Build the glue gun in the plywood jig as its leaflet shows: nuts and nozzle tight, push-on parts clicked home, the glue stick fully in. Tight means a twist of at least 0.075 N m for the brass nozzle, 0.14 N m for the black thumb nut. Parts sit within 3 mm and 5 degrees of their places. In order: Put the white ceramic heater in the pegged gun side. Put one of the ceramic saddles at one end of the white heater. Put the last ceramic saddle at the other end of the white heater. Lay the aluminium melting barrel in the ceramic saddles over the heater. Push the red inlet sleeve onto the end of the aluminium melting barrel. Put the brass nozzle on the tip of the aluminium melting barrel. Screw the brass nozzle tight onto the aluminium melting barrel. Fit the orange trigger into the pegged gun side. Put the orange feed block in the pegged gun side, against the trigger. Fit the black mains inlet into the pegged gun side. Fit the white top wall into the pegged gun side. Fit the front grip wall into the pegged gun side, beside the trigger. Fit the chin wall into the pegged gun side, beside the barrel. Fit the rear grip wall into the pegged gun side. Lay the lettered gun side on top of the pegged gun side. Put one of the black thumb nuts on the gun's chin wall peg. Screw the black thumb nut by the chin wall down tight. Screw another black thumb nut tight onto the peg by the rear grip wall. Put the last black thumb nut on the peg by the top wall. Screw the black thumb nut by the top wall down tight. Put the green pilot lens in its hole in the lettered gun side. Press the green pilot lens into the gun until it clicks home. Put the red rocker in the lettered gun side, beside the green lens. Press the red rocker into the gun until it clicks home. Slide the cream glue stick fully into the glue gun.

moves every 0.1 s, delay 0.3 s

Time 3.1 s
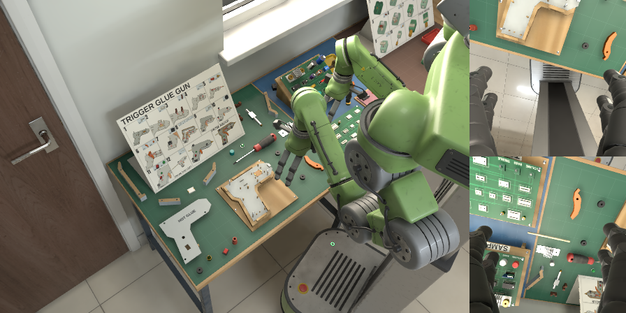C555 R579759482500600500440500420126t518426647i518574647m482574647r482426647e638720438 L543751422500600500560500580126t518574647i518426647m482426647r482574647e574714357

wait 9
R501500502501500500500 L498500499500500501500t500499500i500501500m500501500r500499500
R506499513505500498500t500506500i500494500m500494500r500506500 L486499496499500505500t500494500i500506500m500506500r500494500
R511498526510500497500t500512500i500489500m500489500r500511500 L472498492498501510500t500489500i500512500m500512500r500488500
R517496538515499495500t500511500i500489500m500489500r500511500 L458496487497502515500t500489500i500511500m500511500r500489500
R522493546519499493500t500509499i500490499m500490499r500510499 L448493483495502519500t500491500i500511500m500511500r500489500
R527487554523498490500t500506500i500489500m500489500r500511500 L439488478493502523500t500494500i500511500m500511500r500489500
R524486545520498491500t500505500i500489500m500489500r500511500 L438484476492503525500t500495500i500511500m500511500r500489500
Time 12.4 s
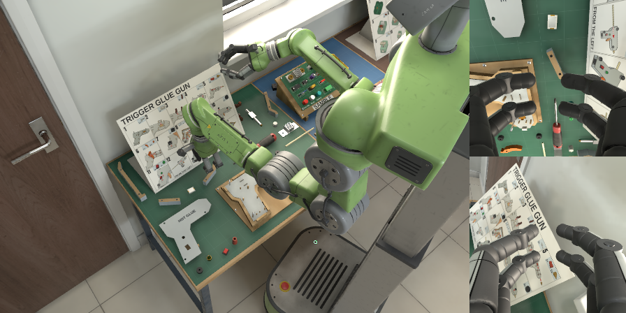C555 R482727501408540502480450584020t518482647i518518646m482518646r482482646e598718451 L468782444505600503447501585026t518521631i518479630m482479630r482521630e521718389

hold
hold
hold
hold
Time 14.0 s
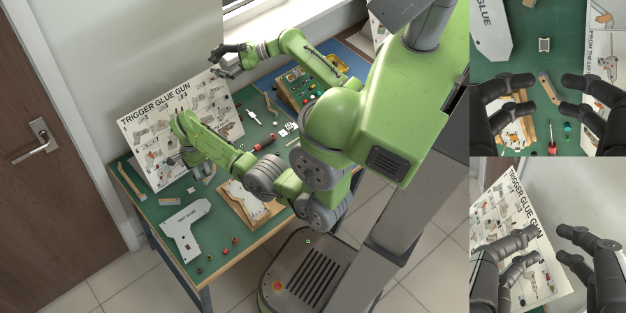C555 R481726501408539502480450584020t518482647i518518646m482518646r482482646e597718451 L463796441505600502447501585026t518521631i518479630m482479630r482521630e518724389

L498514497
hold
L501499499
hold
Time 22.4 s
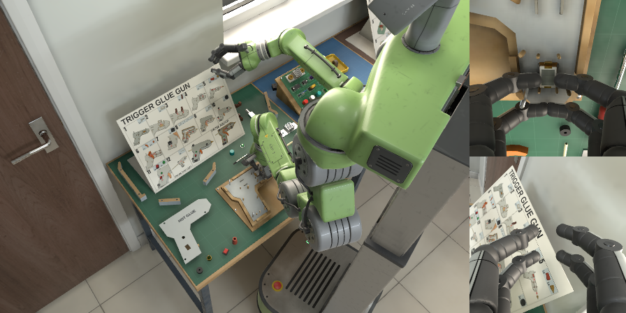C555 R481726501408539502480450584020t518482647i518518646m482518646r482482646e596718451 L521807453503600503439500580012t518514631i518485631m482494628r482506628e540727379

L501501499500499499500i500512495m500503498r500497498
L500500499i500511495
L499499498501498499500t500494497r500498499
L499498498m500502499
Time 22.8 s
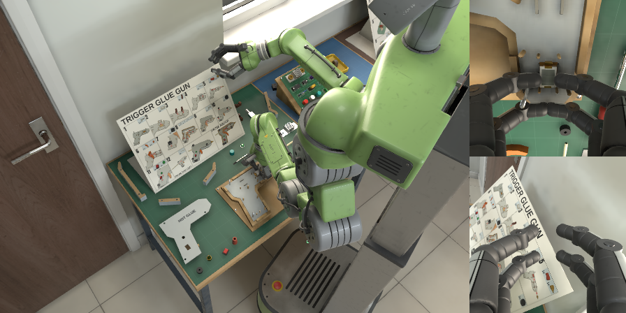C555 R481726501408539502480450584020t518482647i518518646m482518646r482482646e596718451 L521807453503600503439500580012t518514631i518486631m482494628r482506628e540727379

L499500499
L500502500i500510495
L500503499
L500504499i500509496r500498499
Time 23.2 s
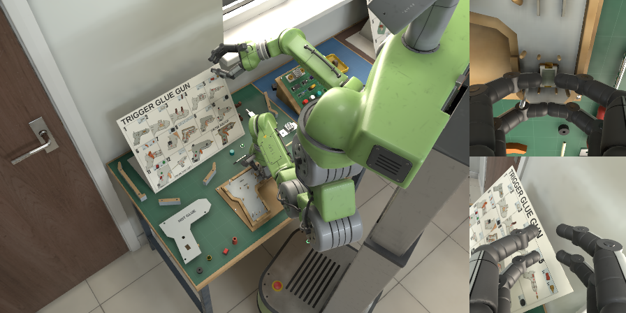C555 R481726501408539502480450584020t518482647i518518646m482518646r482482646e597718451 L521806453504600503438500578012t518514631i518486631m482494628r482506628e540727379

L500506498t500494497
L501507497
L501508497t500494497i500511495r500497498
L501509497t500493497i500512495m500504498r500496498
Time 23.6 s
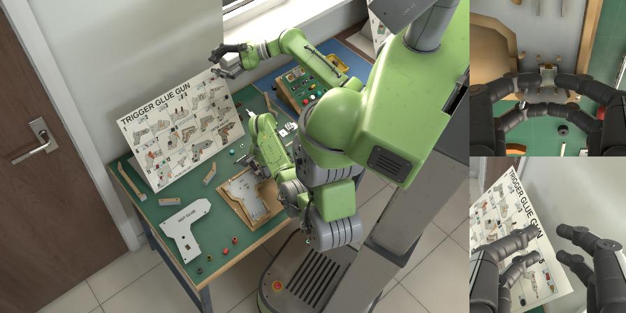C555 R481726501408539502480450584020t518482647i518518646m482518646r482482646e596718451 L521807453504600504438500578012t518514631i518486631m482494628r482506628e540727379

L501509497t500492496i500513494m500505497r500495497
Lt500491496i500515494m500506496r500494496
Lm500507496r500493496
Li500516493
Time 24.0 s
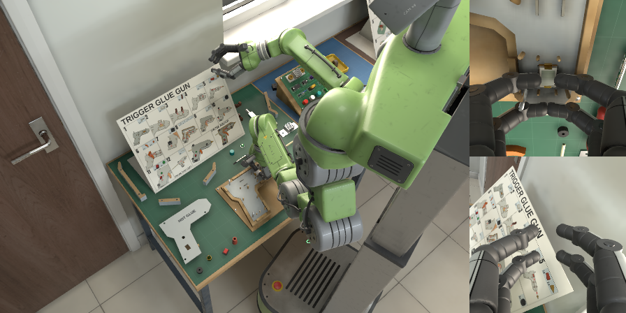C555 R481726500408539502480450584020t518482647i518518646m482518646r482482646e596718451 L521807453503600504438499578012t518514630i518485630m482494628r482506628e540728379

R500502501500500499500
R505510505501500495500e498505502 L501506497e500501499
R510519509501500491500 L500503498
R513526512501500489500 L500502499
R514528514502500488500 L500501499t500493497i500512495m500506497r500495497
R515529514502500487500 L501500499t500498499i500505498m500502499r500498499
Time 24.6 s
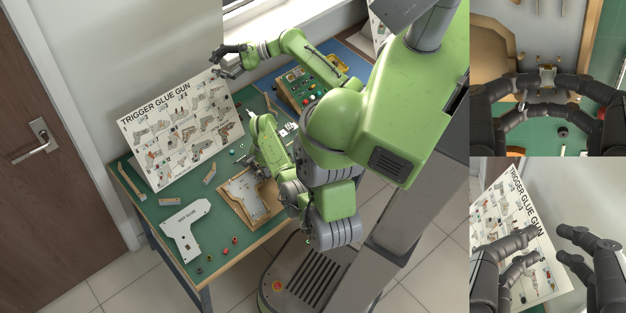C555 R483729502410543502478450584020t518482647i518518646m482518646r482482646e596719452 L521807453503600504438499578012t518514630i518485630m482494628r482506628e540727379

R514529513502501486500 Lt500501500i500500499m500499500r500501500
R515529513502501486500 L500500499t500502499i500499499
R515529513502500487500 Lt500503500i500497500m500498500r500502500
R515529514501500487500 Lt500503500i500497500m500497500r500502500
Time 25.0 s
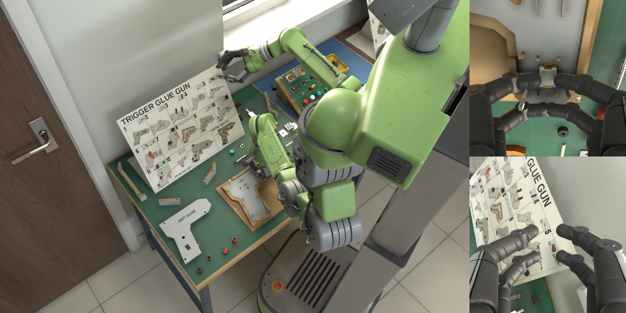C555 R489741508419558503470453583020t518482647i518518646m482518646r482482646e594719454 L521807453504600503438500578012t518514631i518486630m482494628r482506628e540727379

R515529514501500486500 L501499499t500505500i500494500m500491500r500509500
R515529513502500486500 Li500495500m500490501r500510501
R515529513502500487500 L501497499i500498501m500491502r500509502
R515529513502500487500 L500487499
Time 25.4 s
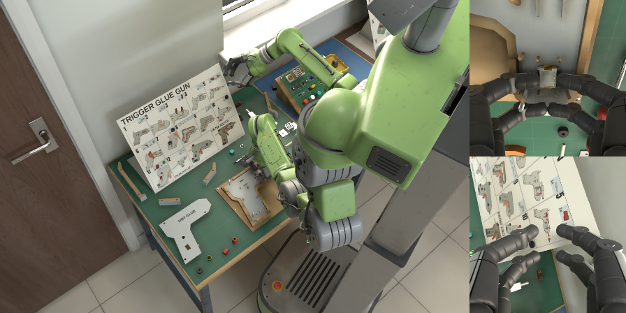C555 R494753513429571504462457582020t518482647i518518646m482518646r482482646e592719456 L520807453504600503438500578017t518516630i518483630m482492628r482508628e540727379

R515529514502500487500 L499476497r500503501
R515530513501500486500 L493470489t500500501
R515529513501500486500 L485471478
R514528513501500487500 L476481467
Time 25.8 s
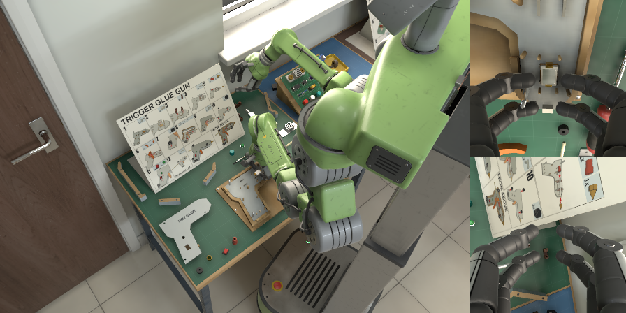C555 R501767520446584506453464581020t518482647i518518646m482518646r482482646e588719461 L520803453504600504438500578025t518521630i518480631m482481630r482519630e540726378

R514529513502499487500 L471492460
R514529513502499487500 L472502460
R514529513501500487500 L477509466
R515529514501500487500 L485517478
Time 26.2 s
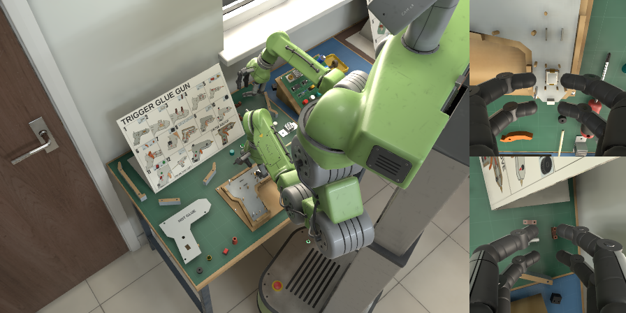C555 R507779525461592506447472580020t518482647i518518646m482518646r482482646e585719465 L515794445504600504438499578025t518521631i518480631m482481630r482520630e542723371

R514529514501500487500 L493520489
R510528514501500488500 L498514496
R503524513501500489500
R489514513
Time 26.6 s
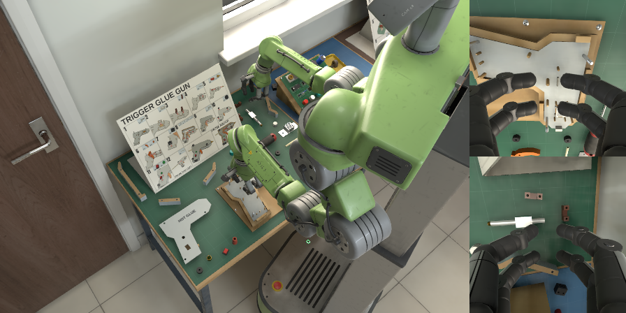C555 R514793532481598507442483579020t518482647i518518646m482518646r482482646e577720473 L505798431505600504438500578025t518521631i518480631m482480630r482520630e545725366

R475505512501500498500
R471500511
R475500509
R486499505
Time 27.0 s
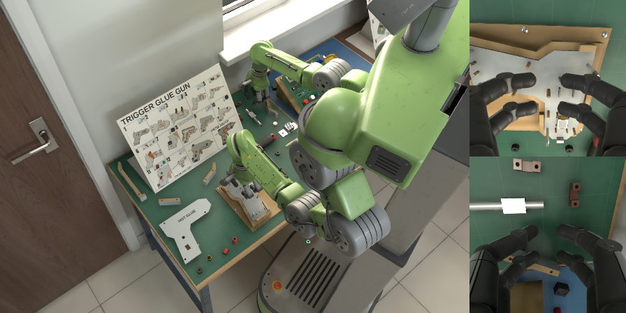C555 R513802538494600508440490579020t518482647i518518646m482518646r482482646e567718482 L504801431504600503438500578025t518521631i518480631m482480630r482520630e545725366

R495499501e497503502 Le499499501
hold
hold
R501506498e496494503 Le499494501
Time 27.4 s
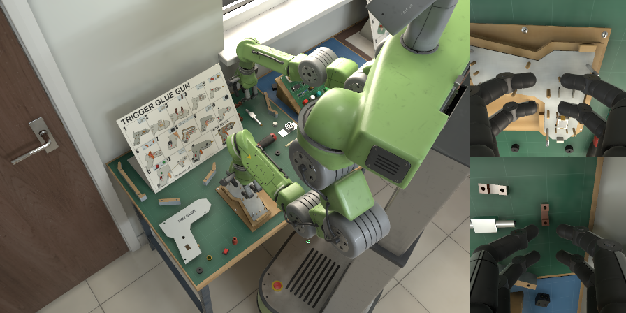C555 R504802542494600508440490579020t518482647i518518646m482518646r482482646e561715486 L504801431504600503438500578025t518521631i518480631m482480630r482520630e545725366

R500514498
R500517499
R500515499t500503500i500498500m500498500r500502500
R500508499t500505500i500495500m500495500r500505500
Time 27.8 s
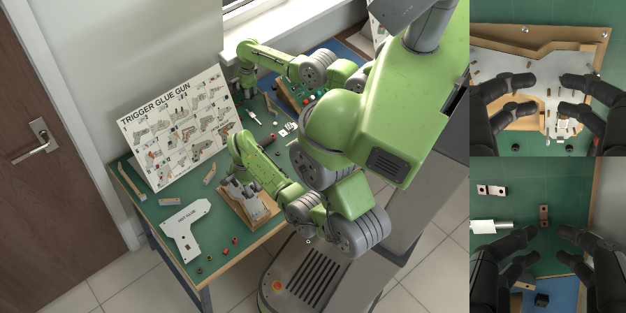C555 R504804541494599508440490579020t518482647i518518646m482518646r482482646e560714487 L504801431504600504438500578025t518521631i518480631m482480630r482520630e544723366

Rt500505500e500505500 Le500499501
R501500499t500505500i500495500m500495500r500505500
Rt500505500i500495500m500495500r500505500
Rt500505500i500495500m500495500r500505500
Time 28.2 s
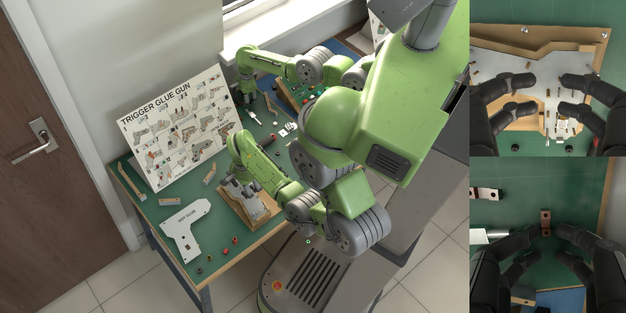C555 R504810541494599508440490579014t518486647i518515647m482515646r482485646e559716487 L504801431504600503438500578025t518521631i518480631m482480630r482520630e545723366

Rt500500499i500500499m500495500r500505500
Ri500500499m500495500r500505500
Rt500500499m500495500r500505500
Rt500507498i500491497m500495497r500505497
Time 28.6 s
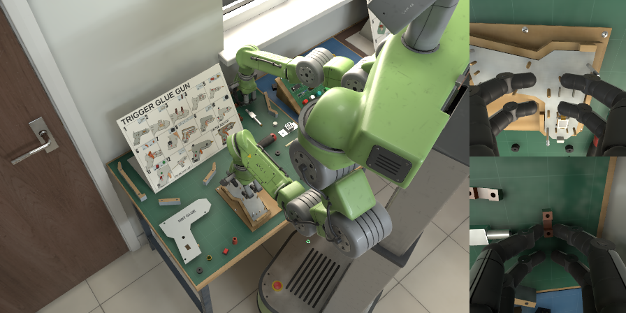C555 R504810541494599508440490579007t518490647i518513647m482510647r482490647e559716487 L504801431504600503438500578025t518521631i518480631m482480630r482520630e544723366

Rt500512496i500485494m500489493r500511493
Rt500514494i500480491m500484490r500516490
Rm500485492r500515492
R501498499i500481492 L500499499
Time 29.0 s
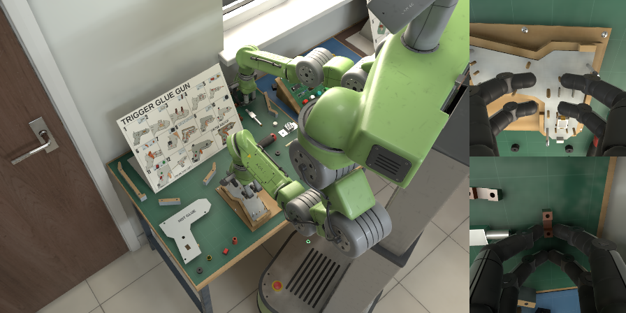C555 R504810541494599508440490579006t518490646i518512646m482506646r482494646e559717487 L504801431504600503438500578025t518521631i518480631m482480630r482520630e544723366

R501495499 L500493499
R501491499 L501487499
R502483500 L501485499
R505478499 L501487499
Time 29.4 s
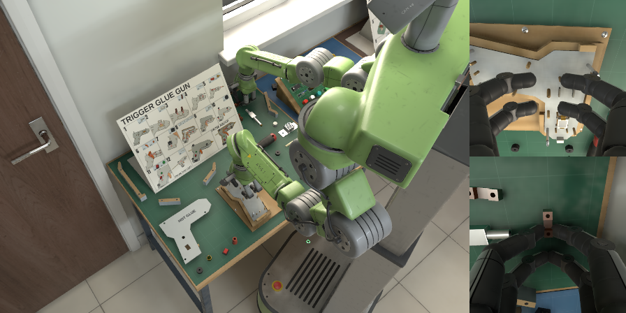C555 R504809541494599508440490579005t518491646i518511646m482505645r482495645e560717487 L504801431504600503438500578025t518521631i518480631m482480630r482520630e545723366

R516482494 L501491500
R527491488
R533497486e528514479
R531495486500500501500e527513479
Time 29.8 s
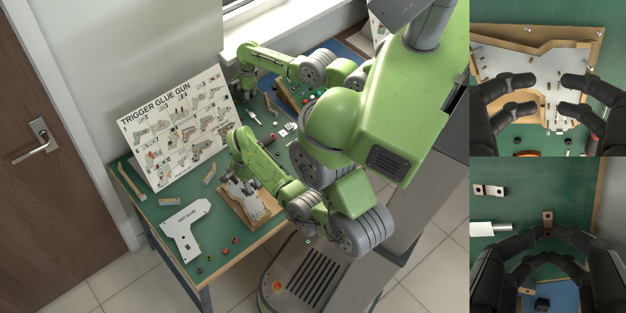C555 R505802541493599508440489579005t518491646i518511646m482505645r482495645e564716484 L504795431504600504438500578025t518521631i518480631m482480630r482520630e545721365

R515487486500500505500e523508481 Le500502500
R497477485500501509500 L500500499
R488471485499501511500
R486469485499500512500
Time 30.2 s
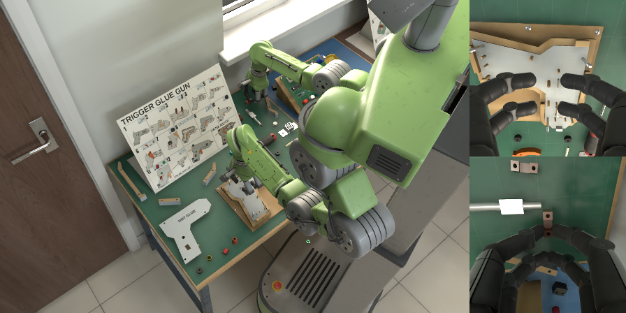C555 R516801536493599509440489579005t518491646i518511646m482505645r482495645e573721477 L504795431504600503438500578025t518521631i518480631m482480630r482520630e545721365

R486470485499500513500
R487470485499501513500
R487470485499501513500
R486470485499500513500
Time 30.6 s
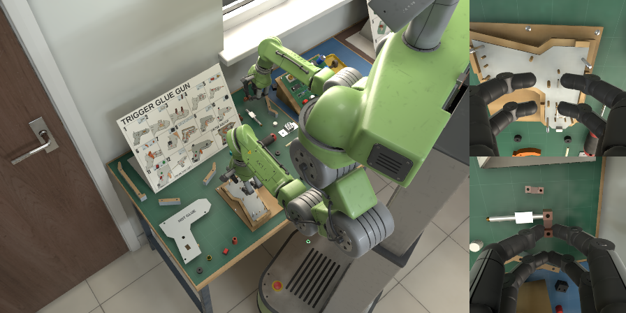C555 R512788530476597508443479580005t518491646i518511646m482505645r482495645e582721468 L504795431504600503438500578025t518521631i518480631m482480630r482520630e545721365

R486471486498500513500
R487471486498500513500
R487471486499500513500
R489474485500499511500
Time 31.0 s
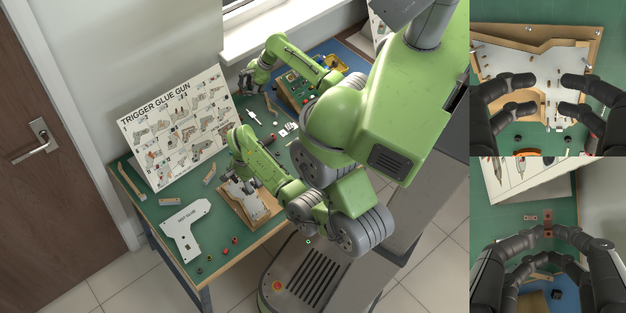C555 R506775524458590508449469580005t518491646i518511646m482505645r482495645e586720463 L504795431504600503438500578025t518521631i518480631m482480630r482520630e545721365

R496489480503493504500
R504504473507485496500
R509516465511477491500
R511520458513471489500
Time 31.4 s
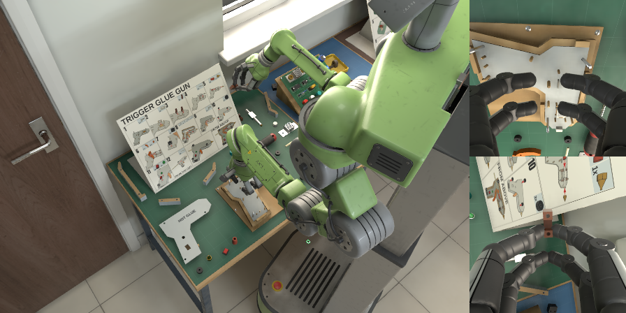C555 R501765519445583507454463581005t518491646i518511646m482505645r482495645e589720460 L504795431504600503438500578025t518521631i518480631m482480630r482520630e545721365

R513524450514466487500
R515525445514462485500
R516527442513459485500
R515528442511457486500
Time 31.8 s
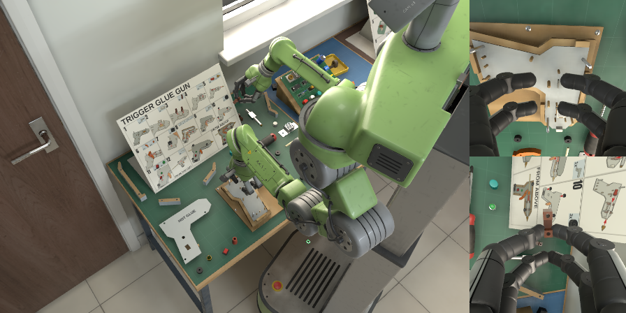C555 R504771502454588503425459552005t518491646i518511646m482505645r482495645e595722452 L504795431504600503438500578025t518521631i518480631m482480630r482520630e545721365

R515528443508457486500
R515528446506459487500
R512527454504463489500
R510527463502469491500
